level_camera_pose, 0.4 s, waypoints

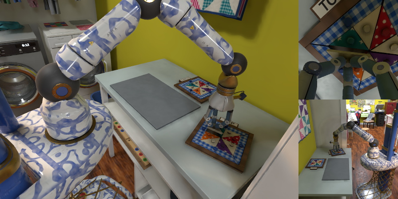R 278 466 517, 1 100 0, -22 0 -98, 9, tips 0 -13 147, 11 6 146, -10 6 146. Base. Camera 520, 2 57 82, 100 -4 0
R569616379501600500478500402009t500500500i500500500m500500500 B500500500

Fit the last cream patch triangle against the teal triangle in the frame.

R570619379501600500479500402000t500506497i494494496m505496497
